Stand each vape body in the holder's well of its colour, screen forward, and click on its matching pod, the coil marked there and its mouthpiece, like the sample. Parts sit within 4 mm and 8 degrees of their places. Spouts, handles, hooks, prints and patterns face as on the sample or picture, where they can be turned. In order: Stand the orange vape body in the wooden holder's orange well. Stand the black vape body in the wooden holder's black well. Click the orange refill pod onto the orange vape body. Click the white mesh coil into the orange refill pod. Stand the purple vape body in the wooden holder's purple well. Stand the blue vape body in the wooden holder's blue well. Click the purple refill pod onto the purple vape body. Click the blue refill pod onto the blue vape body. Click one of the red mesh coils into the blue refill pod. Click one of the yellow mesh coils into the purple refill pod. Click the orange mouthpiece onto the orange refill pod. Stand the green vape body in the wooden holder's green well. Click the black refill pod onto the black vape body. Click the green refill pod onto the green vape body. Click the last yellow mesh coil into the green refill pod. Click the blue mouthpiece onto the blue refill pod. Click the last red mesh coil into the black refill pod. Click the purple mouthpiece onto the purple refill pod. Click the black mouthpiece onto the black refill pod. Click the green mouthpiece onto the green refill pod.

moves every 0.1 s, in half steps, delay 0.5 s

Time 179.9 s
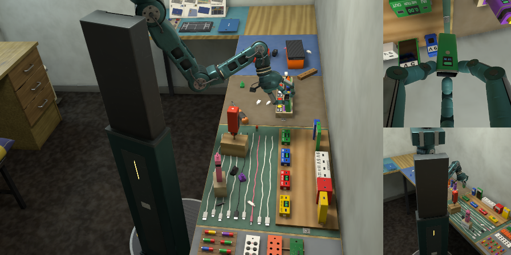C538 R577736596566575506552449569028t500473652i523513652m488507648e486705594

R501498497 B505500534
B504500523
B502500513
R501500498500502500500 B502500503
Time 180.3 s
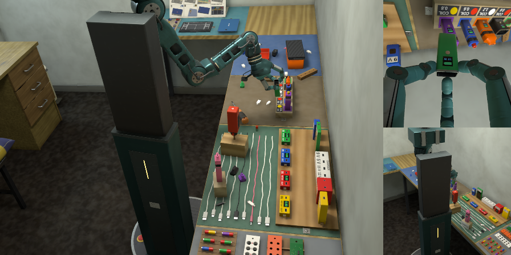C538 R570736628564575520536449578028t500473652i523513652m488507648e481705608

B508500499
B518500498
B529500500
B538500503
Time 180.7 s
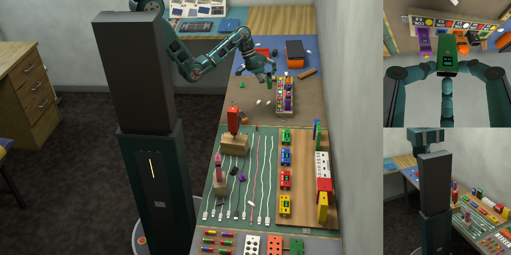C538 R565736640562575525529449581028t500473652i523513652m488507648e479705611

B547500504
B554501503
B561501502
B566501501
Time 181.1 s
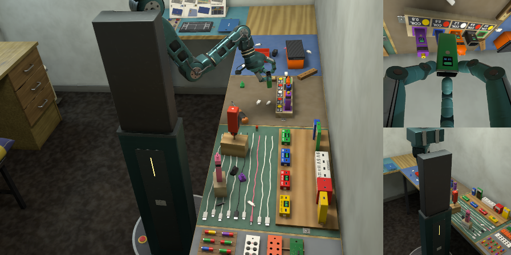C538 R566735642562575525530449580028t500473652i523513652m488507648e480705615

B569501499
B571500499
B571500498
B570500499
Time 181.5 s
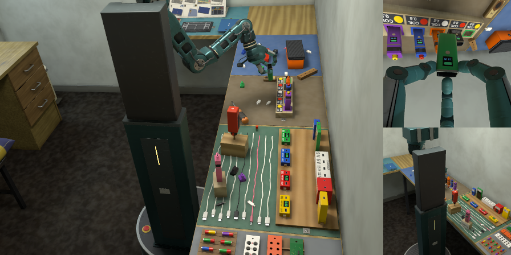C538 R570736661562575525530449581028t500473652i523513652m488507648e484705633

B567501500
R499498496 B564501499
B557500498
B550500497
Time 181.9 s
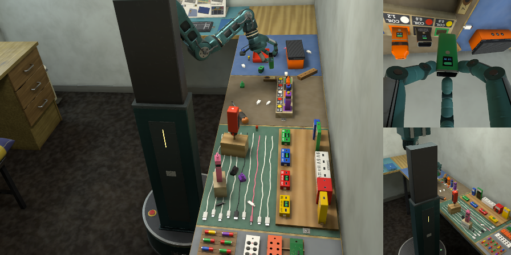C538 R576736689562575525530449581028t500473652i523513652m488507648e490705661

B542500498
B533500500
B524500499
B513500500
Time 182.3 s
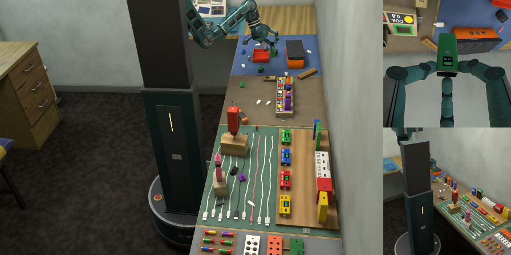C538 R582736717562575524530449581028t500473652i523513652m488507648e496705689

B506500496
B508500486
B517500470
B528499454
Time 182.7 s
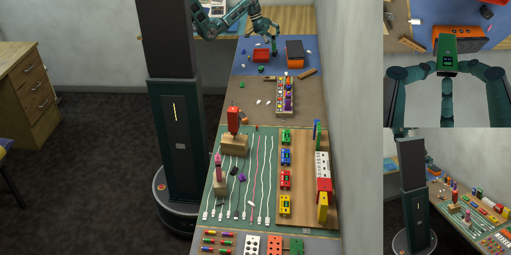C538 R586736735562575524530449581028t500473652i523513652m488507648e500705706

R504504507 B536498441
B542498432
B544498429
B545497427
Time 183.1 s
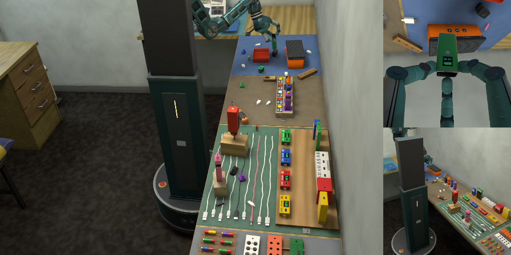C538 R588736737562575523531449580028t500473652i523513652m488507648e501705710

B543497429
B538498438
B531499451
B522499464
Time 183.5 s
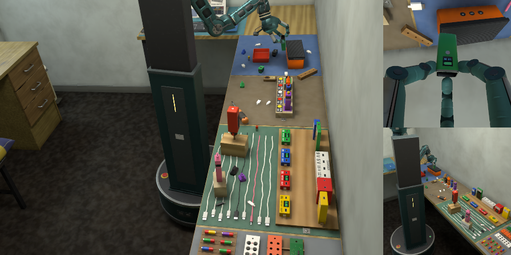C538 R602736729565575512545449573028t500473652i523513652m488507648e514705719

B512500479
R495496497
R495496497
hold
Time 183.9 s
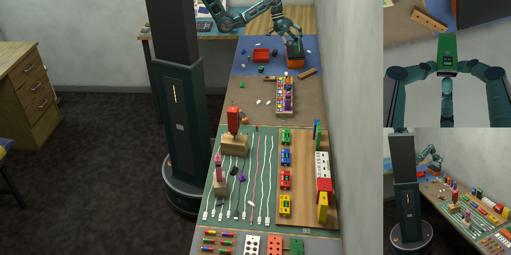C538 R615736717566575499559449563028t500473652i523513652m488507648e526705725

hold
hold
hold
hold
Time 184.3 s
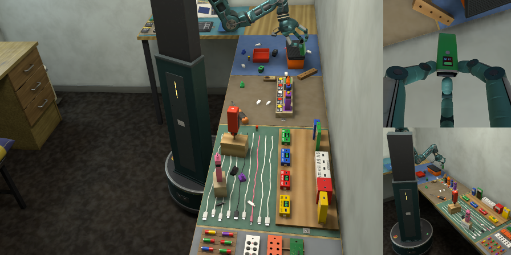C538 R619736714566575495562449560028t500473652i523513652m488507648e528705726

hold
hold
hold
R495504494498498501500
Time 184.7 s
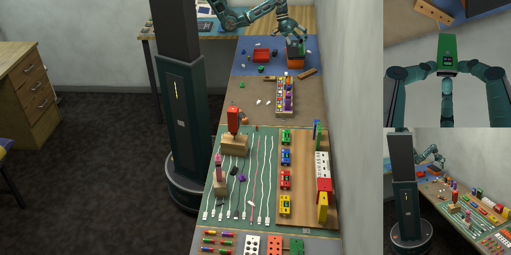C538 R618736714566575495562449560028t500473652i523513652m488507648e528705726

R487512485495494504500
R472522471491488508500
R461532457486484512500
R449540444483478514500
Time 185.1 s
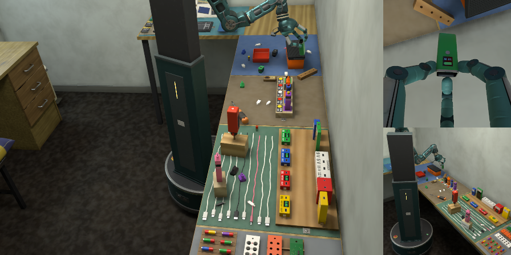C538 R618736714566575495562449560028t500473652i523513652m488507648e528705726

R443546436482476516500
R445546439483476514500
R454540450486480512500
R469530466489486509500
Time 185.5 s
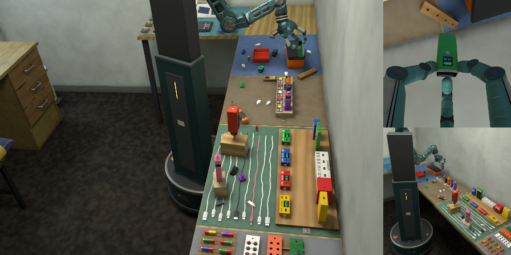C538 R615738711564576496560453564028t500473652i523513652m488507648e526706725

R482522482494492505500
R492512494
hold
hold
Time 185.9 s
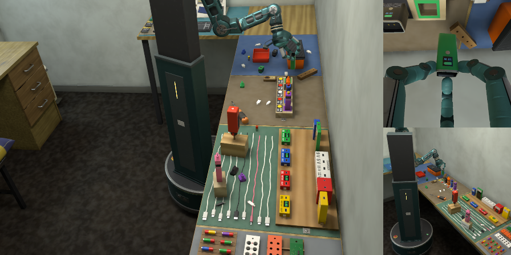C538 R604748699557582497553467578028t500473652i523513652m488507648e517709722

hold
R502508499497500500500
R502518499
R500528500499502498500
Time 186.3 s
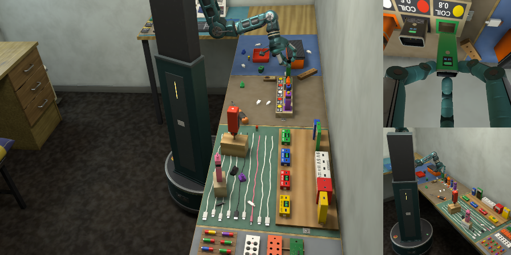C538 R599753694553585497548473584028t500473652i523513652m488507648e513710721

R500530500
R498526501
R498522501
R500524500
R500528500
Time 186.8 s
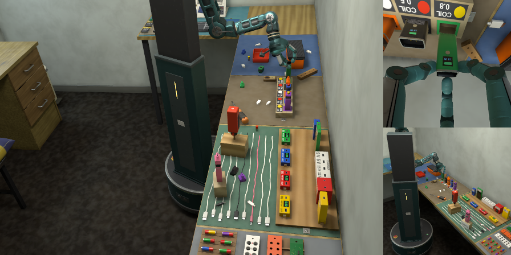C538 R600754693553584496548474584028t500473652i523513652m488507648e513710721

R500526500
R500522500
R500514500
hold
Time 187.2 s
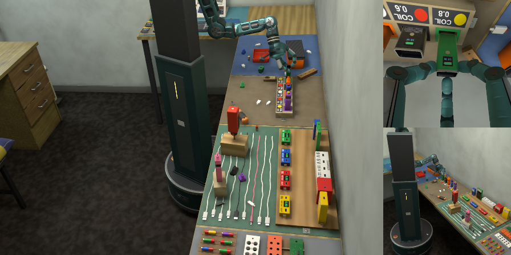C538 R600760693554584495549474583028t500473652i523513652m488507648e512710722

hold
hold
R500500500t500507498i491495497
R502498499t500502499i497498499
